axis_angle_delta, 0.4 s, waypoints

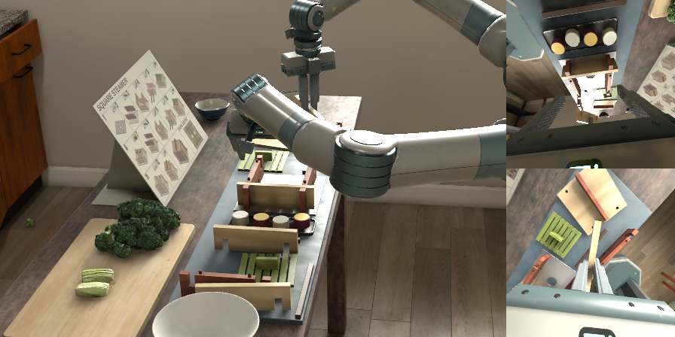R 611 -203 144, 0 0 -100, -87 -50 0, 12. L 653 98 166, 0 -61 -79, 100 0 0, 126. Base. Camera 303 1793 976, 20 -88 -44, -98 -20 -5

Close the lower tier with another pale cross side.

right position: 1.4 4.6 -0.2; rotation: 0.01 0.00 1.00 20.0; gripper: 0.0
left position: 0.0 -0.8 -0.4
base: 0.0 0.0 0.0
